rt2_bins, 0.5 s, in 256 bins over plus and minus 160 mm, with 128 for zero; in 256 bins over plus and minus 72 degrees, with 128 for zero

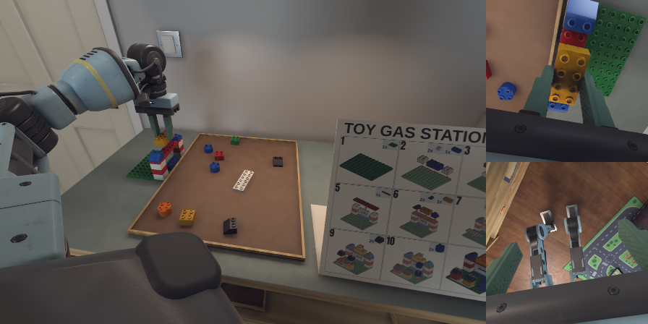R 339 -135 178, 0 0 -100, 0 -100 0, 110. L 344 686 122, -1 0 -100, -68 74 0, 30. Base. Head 53 34. Camera 182 70 424, 50 66 -57, 80 -60 0

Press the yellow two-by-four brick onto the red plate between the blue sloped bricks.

0 128 128 128 128 128 128 0 129 129 110 128 128 128 255 128 128 128 128 128
